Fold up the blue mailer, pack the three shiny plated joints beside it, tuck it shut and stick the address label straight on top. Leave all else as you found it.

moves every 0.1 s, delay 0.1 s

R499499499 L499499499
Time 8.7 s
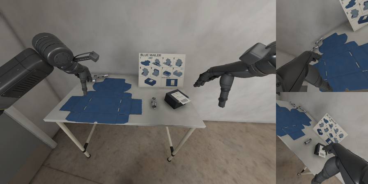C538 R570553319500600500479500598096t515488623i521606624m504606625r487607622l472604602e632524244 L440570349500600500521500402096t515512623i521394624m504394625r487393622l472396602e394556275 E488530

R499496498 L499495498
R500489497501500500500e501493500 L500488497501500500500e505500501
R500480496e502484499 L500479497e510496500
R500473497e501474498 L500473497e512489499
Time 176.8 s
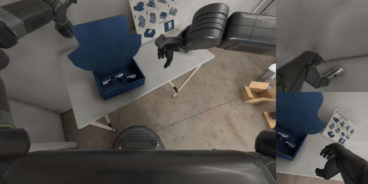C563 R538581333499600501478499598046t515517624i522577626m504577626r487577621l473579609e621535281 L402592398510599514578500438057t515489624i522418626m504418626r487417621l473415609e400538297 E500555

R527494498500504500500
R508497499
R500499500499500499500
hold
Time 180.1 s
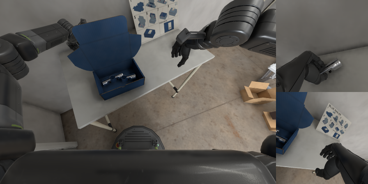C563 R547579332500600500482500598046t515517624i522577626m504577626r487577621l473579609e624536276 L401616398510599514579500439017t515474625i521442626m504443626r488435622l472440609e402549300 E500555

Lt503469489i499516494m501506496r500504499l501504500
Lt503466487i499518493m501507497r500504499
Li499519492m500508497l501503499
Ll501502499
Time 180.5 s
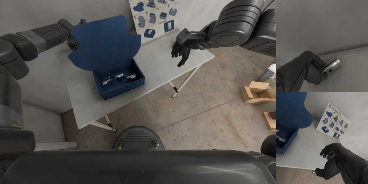C563 R547579332500600500482500598046t515517624i522577626m504577626r487577621l473579609e624536276 L401616398510599513579500439014t517471624i521442626m504443625r487439621l472444610e402549300 E500555

L500499499t501468487l501502499
Li500520491r500502500
hold
hold
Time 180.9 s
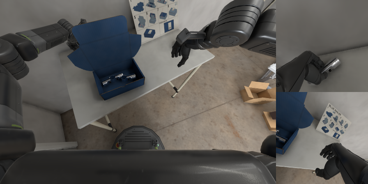C563 R547579333500600500482500598046t515517624i522577626m504577626r487577621l473579609e624536276 L401616398510599514579500439014t517472625i522442626m504444625r487440621l473444609e402549300 E500555

L500492499t500468487i497519492r501503499l499501500
L501482499
L502464496
L503450493i502521491l500502500
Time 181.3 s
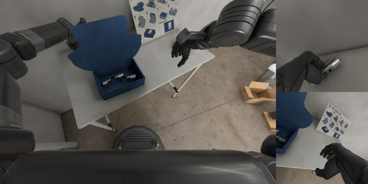C563 R547579332500600500482500598046t515517624i522577626m504577626r487577621l473579609e624536276 L401610397510599513579500439014t517471624i517441626m503444625r488440621l472445609e401546298 E500555

L504443491e492472492
L504446491e494475492
L503465494t497468487i496518492m501506497l500504499e498484496
L501486497i495516493m501505497
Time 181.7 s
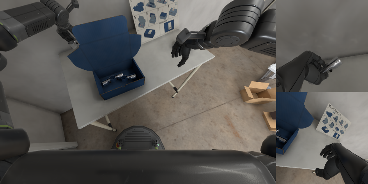C563 R547579333500600500482500598046t515517624i522577626m504577626r487577621l473579609e624536276 L402590395510598514579500439014t518473625i525444626m504445625r488440621l473444610e397536295 E500555

hold
hold
hold
hold
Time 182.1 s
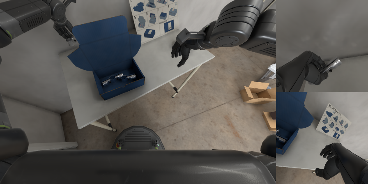C563 R547579333500600500482500598046t515517624i522577626m504577626r487577621l473579609e624536276 L403590395510599513579500439014t518473625i523443626m505445625r488440621l473445610e398536295 E500555

L495496476500501499500
L489496455t497467487i496517493m500505498l501504499
L484495442500501500500e456493455
L486495443500502500500
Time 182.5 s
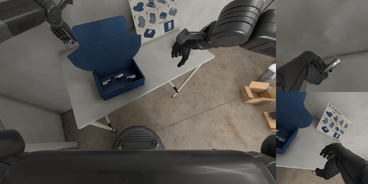C563 R547579332500600500482500598046t515517624i522577626m504577626r487577621l473579609e624536276 L400590383511598513578500438014t517472624i520442626m504444625r488441621l472446610e385534283 E500555

L487496444499502499500t498468487i501520492l502502499
L488496445499502499500
L489496444498502499500
L491496443497503499500
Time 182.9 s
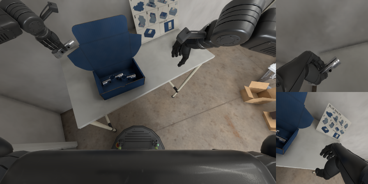C563 R547579332500600500482500598046t515517624i522577626m504577626r487577621l473579609e625536276 L395588361512598513577499436014t517473625i523443626m504444625r488440621l474445610e372537264 E500555

L498496443495504497500i497517493m500505498l499503499e483511453
L506496444493505495500e487510458
L514497447490507493500
L519499448487508492500
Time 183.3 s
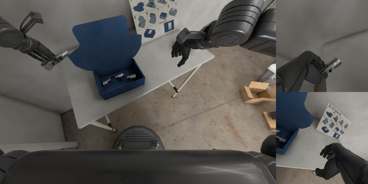C562 R547579333500600500482500598046t515517624i522577626m504577626r487577621l473579609e625536276 L395588338517598505573491432014t516472625i522443626m504444625r488440621l474445610e366542247 E500555

L523499449486509491500
L524499450486509491500
L524499449486509491500
L525499451487509491500
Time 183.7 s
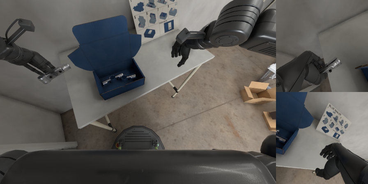C563 R547579333500600500482500598046t515517624i522577626m504577626r487577621l473579609e624536276 L404588317528595485562470427014t516472625i522443626m504444625r488440621l474445610e365546238 E500555

L532499457489509492500
L540500466492509494500
L548501484498508497500
L553501501504506500500
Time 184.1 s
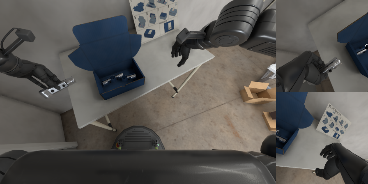C562 R547579333500600500482500598046t515517624i522577626m504577626r487577621l473579609e625536277 L418588301534589469549455425014t516472625i522443626m504444625r488440621l474445610e365547238 E500555

L556501513508505502500e510473545
L555501518510504503500e515467552
L554501519511504504500
L554502518511504504500
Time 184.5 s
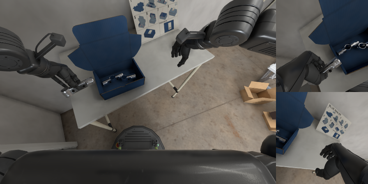C563 R547579333500600500482500598046t515517624i522577626m504577626r487577621l473579609e624536276 L440589307529593478545466418014t516472624i522443626m504444625r488440621l474445610e370534259 E500555

L554502519511504503500
L552504518510504503500
L547515516510503503500e542489553
L540527513508503502500t497468487i498518492m500504498r500503499l499504499e541501547
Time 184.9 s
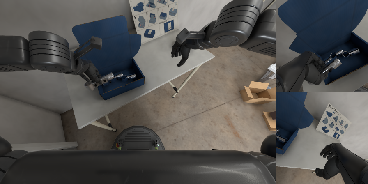C563 R547579333500600500482500598046t515517624i522577626m504577626r487577621l473579609e624536276 L461592315522597490542481411014t516472624i522443626m504444625r488440621l474445610e387527283 E500555

L524541508505502501500e530516534
L510546504e517524522
L501538500501500500500
L498522499
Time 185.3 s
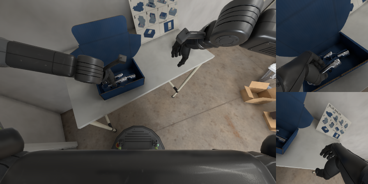C563 R547579333500600500482500598046t515517624i522577626m504577626r487577621l473579609e624536276 L470609318521598495540487409014t516473625i523443626m504444625r488440621l473445610e396535294 E500555

L498513499
L499511499
L500507499
hold
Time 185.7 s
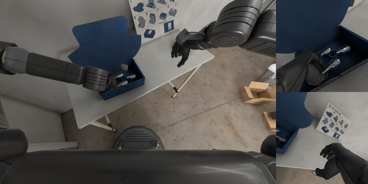C562 R547579333500600500482500598046t515517624i522577626m504577626r487577621l473579609e624536276 L470616318521598496540488409014t516473625i523443626m504444625r488440621l474445610e396538295 E500555

L499499499
hold
Lt497475492i498513495m501502500l499503499
Lt499491498i499504499m500501500r500501500l500501500
Lt500501500i500499500m500499500r500499500l500499500
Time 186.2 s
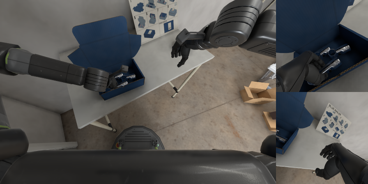C562 R547579333500600500482500598046t515517624i522577626m504577626r487577621l473579609e624536276 L470616318520598496540488409015t516473625i522443626m504444625r488440621l474445610e396538295 E500555

Lr500498500l500498500
Lt499501500i501498500m500498500r500498500
hold
Lt500502500i500497500m500497500r500498500l499497500
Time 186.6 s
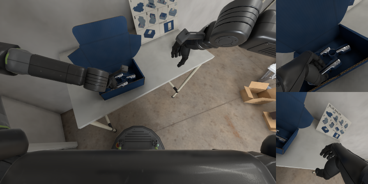C562 R547579333500600500482500598046t515517624i522577626m504577626r487577621l473579609e624536276 L470616318520598496540488409020t517476625i523441626m504442625r488438621l474443610e396538295 E500555

Lt500502499i500497500r500499500
hold
Lm500499500l500499500
Lt500502500i500495500m500494500r500497500l500494500
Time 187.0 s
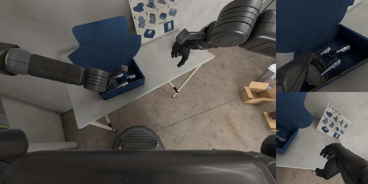C562 R547579333500600500482500598046t515517624i522577626m504577626r487577621l473579609e624536276 L470616318521598496540488409023t517477624i523438626m504440625r488437621l473441610e396538295 E500555

Lt499500500i499496499l501493500
Lt498500500i498495499m500494500r500496500l500493500
Lm500496500r500496500l499493500
Lt498502500i499496500m500496500r500495500l499493500
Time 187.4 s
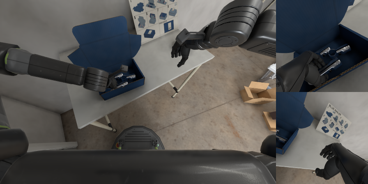C562 R547579333500600500482500598046t515517624i522577626m504577626r487577621l473579609e624536276 L470616318521598496540487409029t515477624i522433625m504433625r488433621l474433610e396538295 E500555

Lt499503500i500496500m500496500r500496500l499494500
Lt499504500
Li500499500
L500496499
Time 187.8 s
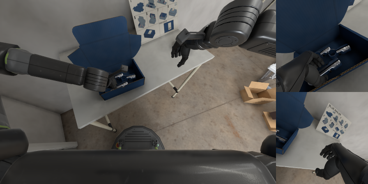C562 R547579333500600500482500598046t515517624i522577626m504577626r487577621l473579609e624536276 L470616318521598496540487409036t514480624i521429625m504429625r488429621l473426610e396538295 E500555

L499481499
L498464499t500500501e495478491
L494455498t501498500e491473485
L490455498t501497500e487476480
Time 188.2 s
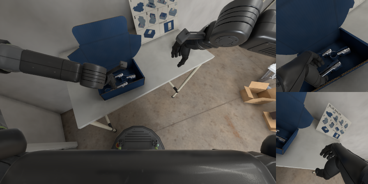C563 R547578332500600500482500598046t515517624i522577626m504577626r487577621l473579609e624536276 L469603317521598496540488409037t514480625i521429625m504429625r488429621l473426610e394530291 E500555

L483456497e480480473
L477460495500501500500t500502500i500496500m500497500r500496500l500497500e475487468
L467468490501506502500t500505500i500494500m500495500r500494500l500495500e465497457
L459471486502513504500e459505444
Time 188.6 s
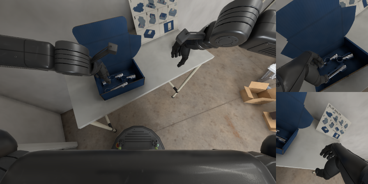C563 R547579333500600500482500598046t515517624i522577626m504577626r487577621l473579609e624536276 L459587316520598496537489408041t515481624i521425625m504426625r488425621l473423610e383525278 E500555

L455475482503516505500i500498500
L455475481503517505500m500499500
L455475482503517506500
L455475482503517506500
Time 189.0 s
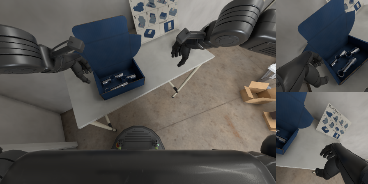C563 R547579333500600500482500598046t515517624i522577626m504577626r487577621l473579609e624536276 L443579310513599496518494402045t515483624i521423625m504423625r488423621l473421610e368535251 E500555

L456476482502517506500
L455475482502517506500
L455475482502517506500
L459477483503516506500
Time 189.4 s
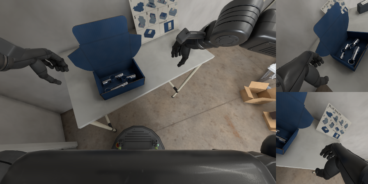C562 R547579333500600500482500598046t515517624i522577626m504577626r487577621l473579609e624536277 L424569303505600498495498400046t515483624i521423625m504423625r488423621l473421610e364550231 E500555

L473485488502511504500
hold
hold
hold
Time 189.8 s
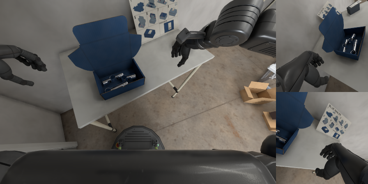C562 R547579333500600500482500598046t515517624i522577626m504577626r487577621l473579609e624536277 L415564299501600500483500402046t515483624i521423625m504423625r488423621l473421610e365555225 E500555

hold
hold
L500500501
hold
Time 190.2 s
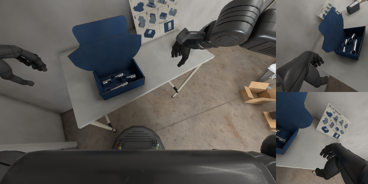C562 R547579333500600500482500598046t515517624i522577626m504577626r487577621l473579609e624536277 L415564299500600500483500402046t515483624i521423625m504423625r488423621l473421610e364555226 E500555

hold
L501499500
hold
R501499500 L501498500
R501494499501500500500e500504501 L501493499e500491497
R501485499e499505501 L501486498e500477492
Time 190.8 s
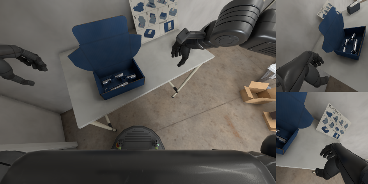C562 R547579333500600500482500598046t515517624i522577626m504577626r487577621l473579609e624537277 L415564300500600500483500402046t515483624i521423625m504423625r488423621l473421610e364554225 E500555

R500476499e497502501 L501478498e500466488
R500472499e496497501 L500472498e500461490
R500470499e495495501 L500469499e500461493
R501473500e495493500 L501473500e500465495
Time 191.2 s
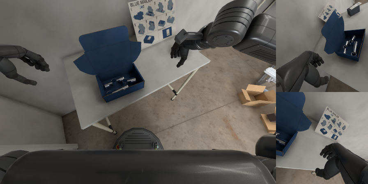C560 R547578338500600501482499598046t515517624i522577626m504577626r487577621l473579609e623546282 L415564304500600500483500401046t515483624i521423625m504423625r488423621l473421610e364549227 E500555

R501476500e495492499 L501476501e500468495
R501478501e495492499 L501477501e500469495
R501480501e495493500 L501479501e500468494
R500485501e494498500 L500484501e500472494
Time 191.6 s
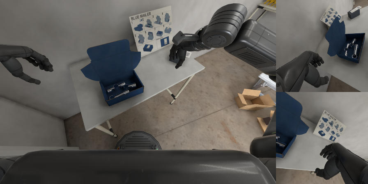C558 R547579343500600501483499598046t515517624i522577626m504577626r487577621l473579609e621555287 L415565310500600500483500402046t515483624i521423625m504423625r488423621l473421610e364547230 E500555

Re494505500 L500492501e500477493
R501498501 Le501487494
R501501500499500500500 L501501500
hold
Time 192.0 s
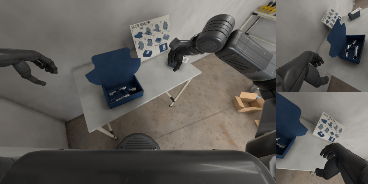C557 R547583345500600500482500598046t515517624i522577626m504577626r487577621l473579609e619561289 L415568311500600500483500402046t515483624i521423625m504423625r488423621l473421610e364546230 E500555

hold
hold
B500498505
B500492518
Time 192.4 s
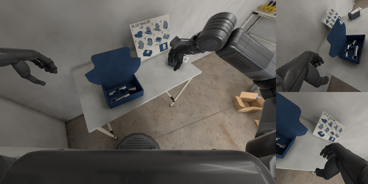C557 R547582345500600500482500598046t515517624i522577626m504577626r487577621l473579609e620560289 L415567311500600500483500402046t515483624i521423625m504423625r488423621l473421610e365546230 E500555

B500485535
B500479550
B500474561
B500471569
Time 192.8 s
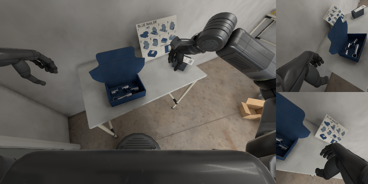C557 R548582345500600500483500598046t515517624i522577626m504577626r487577621l473579609e620560288 L416567311500600500483500402046t515483624i521423625m504423625r488423621l473421610e365546230 E500555

B500469573
B500470573
B500472568
B500476558
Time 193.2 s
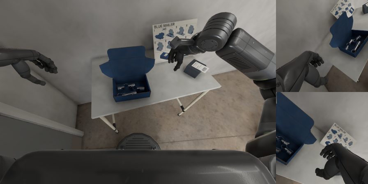C557 R547582345500600500482500598046t515517624i522577626m504577626r487577621l473579609e619560289 L415567311500600500483500401046t515483624i521423625m504423625r488423621l473421610e364546230 E500555

B500480546
B500487531
B500494514
hold
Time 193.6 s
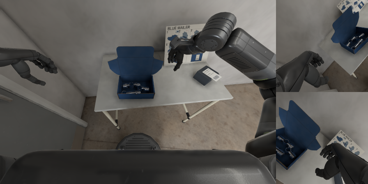C557 R547582345500600500482500598046t515517624i522577626m504577626r487577621l473579609e618560289 L415567311500600500483500402046t515483624i521423625m504423625r488423621l473421610e364546230 E500555

hold
hold
hold
hold
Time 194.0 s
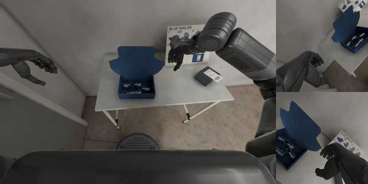C557 R547582345500600500482500598046t515517624i522577626m504577626r487577621l473579609e620560289 L415567311500600500483500402046t515483624i521423625m504423625r488423621l473421610e365546230 E500555

L514498512501499496500t500497500i500502500m500502500r500502500
L526498524501499492500t500495500i500505500m500505500r500504500l500506500
L533498531501499490500t500495500m500505500r500504500l500509500
L533498532502498489500t500495500i500505500m500505500r500504500l500504500
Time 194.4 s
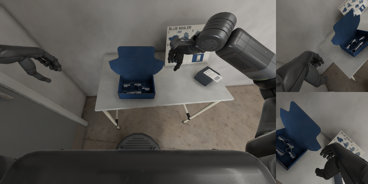C557 R547582345500600500482500598046t515517624i522577626m504577626r487577621l473579609e619560289 L424567319509600501484503401037t515479624i521427625m504428625r488426621l473426610e364549242 E500555

L533498531502498489500t500496500i500504500m500505500r500504500l500504499
L532498530502498489500t500496500i500504500r500504500
L532498529502498490500t500496500i500502500m500501500r500503500l500502500
L532498530502498490500t501486497i500507499m500504499
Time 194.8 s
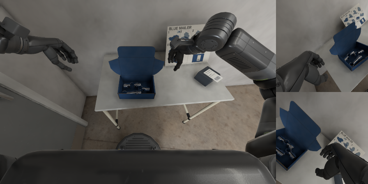C557 R547582345500600500482500598046t515517624i522577626m504577626r487577621l473579609e619560289 L437566332524597504488507401028t515475624i521432625m504432625r488431621l473430609e367553259 E500555

L532498530502499489500t500497499i500502500m500502500
L533499530502499489500t500503500i500499500m500499500
L533498529502498490500m500498500e515507531
L533498528502498490500m500499500
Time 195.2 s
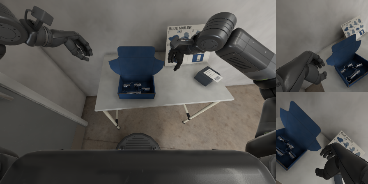C557 R547582345500600500482500598046t515517624i522577626m504577626r487577621l473579609e619560289 L449566343537593506490510401023t515471624i521434625m504433625r488432621l473430609e373557273 E500555

L534498528502498490500
L535500527502499490500
L535499526502499491500
L535500525502498492500
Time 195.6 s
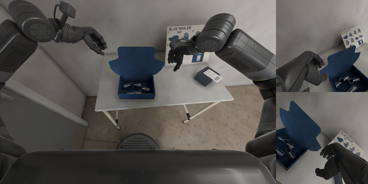C557 R547582345500600500482500598046t515517624i522577626m504577626r487577621l473579609e619561289 L466566356551586509494514401026t515473624i521433625m504433625r488432621l473430609e382562285 E500555

L536500524502498492500
L536501523502499492500
L536505522502499492500
L534512520501498493500e523512518
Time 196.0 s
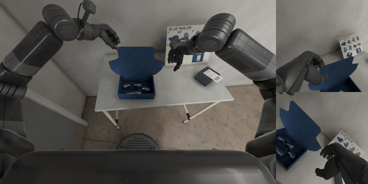C557 R547582345500600500482500598046t515517624i522577626m504577626r487577621l473579609e619561288 L481567367560579512497516401026t515473624i521433625m504433625r488432621l473430609e392566295 E500555

L525524515501499494500
L516531509501499496500
L507523503
hold
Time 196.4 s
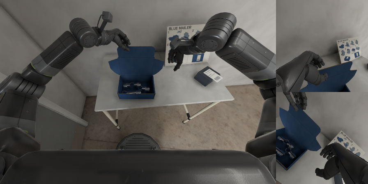C557 R547582344500600500482500598046t515517624i522577626m504577626r487577621l473579609e619560288 L489576371564576513500517401026t515473624i521433625m504433625r488432621l473430609e397573298 E500555

hold
L499499498
Lt500498500i500502500m500502500r500502500l500503500
Lt500496500i500504500m500505500r500504500l500505500
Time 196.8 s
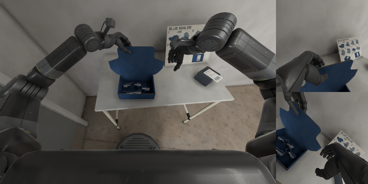C557 R547582345500600500482500598046t515517624i522577626m504577626r487577621l473579609e619560288 L489577371564576513500517401026t515473624i521433625m504433625r488432621l473430609e397573298 E500555

L500499499l500505500
Lt500497500i500504500m500505500r500504500l500506500
L500499499t500497500i500504500m500505500r500504500l500506500
Li500504500m500505500r500504500l500506500
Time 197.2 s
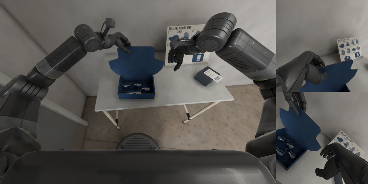C557 R547582345500600500482500598046t515517624i522577626m504577626r487577621l473579609e619560288 L489577371564576513500517401015t515469624i521438625m504440625r488437621l473439610e397573298 E500555

Lt500497500i500504500m500505500r500504500l500506500
Lt500497500i500504500m500505500r500504500l500506500
Lt500497500i500504500m500505500r500504500l500505500
Lt500497500i500504500m500505500r500504500
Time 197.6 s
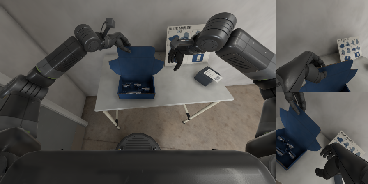C557 R547582345500600500482500598046t515517624i522577626m504577626r487577621l473579609e619560288 L489577371564576513500517401006t515465624i521443625m504446625r488442621l473446610e397573298 E500555

Lt500497500i500505500r500504500
Lt500497500i500505500r500504500
Lt499500500i500503500r500505500
Lt500493498i499503499m500503499r500507500l500504500
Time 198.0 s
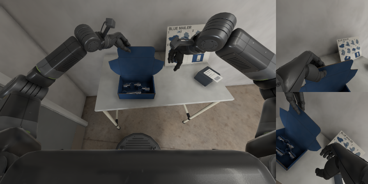C557 R547582345500600500482500598046t515517624i522577626m504577626r487577621l473579609e619560288 L489577371564576513500517401001t515464624i521447626m504449626r488448621l473447610e397573298 E500555

Lt501485494i499507496m500505497
Lt502479492i499509495m501506497
Lr500503499
Li499510496m501506497r501504498
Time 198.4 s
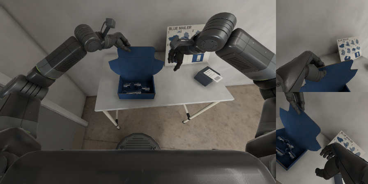C557 R547582345500600500482500598046t515517624i522577626m504577626r487577621l473579609e619560288 L489577371564576513500517401000t516462624i521448625m504450625r487451622l473451610e397573298 E500555

hold
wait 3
L498498498
hold
hold
